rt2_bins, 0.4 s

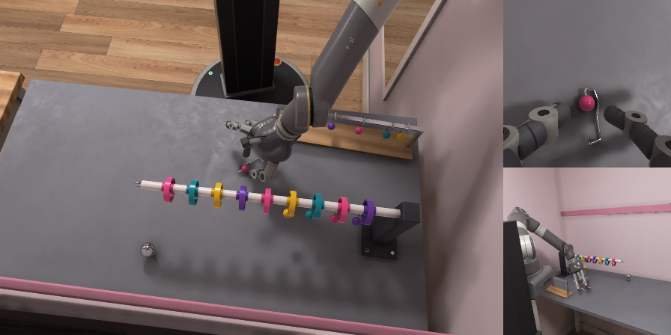R 567 -115 859, -2 -45 -89, -99 -10 8, 37, tips 0 -31 176, 30 114 166, 0 29 178, -30 113 166. Base. Camera 957 -191 1784, -37 7 -92, 20 98 0

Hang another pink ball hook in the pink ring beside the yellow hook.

0 129 127 128 128 130 125 192 128 128 128 128 134 123 128 128 128 128 132 125 128 128 128
